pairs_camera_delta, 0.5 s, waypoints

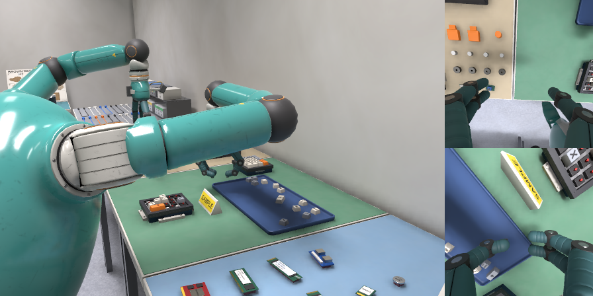R -5 81 1089, 2 97 24, -98 -3 19, 27, tips 0 -22 130, 12 21 131, -12 21 131. L -248 -65 1213, 3 96 26, 40 23 -89, 97, tips 0 58 145, 12 -57 146, -12 -57 147. Base. Camera 417, -3 -97 -26

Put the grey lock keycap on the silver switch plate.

R: position x=+94 y=-9 z=+72 rotation rx=-0.3 ry=-31.8 rz=-8.5 grip=+1 thumb thumb_x=+0 thumb_y=+0 thumb_z=+0 index index_x=+0 index_y=+0 index_z=+0 middle middle_x=+0 middle_y=+1 middle_z=+0 | L: position x=+0 y=-1 z=+0 grip=+1 thumb thumb_x=+0 thumb_y=+1 thumb_z=+1 index index_x=+0 index_y=+0 index_z=+0 middle middle_x=+0 middle_y=-1 middle_z=+0 | base forward=+0 left=+0 turn_left=+0.0
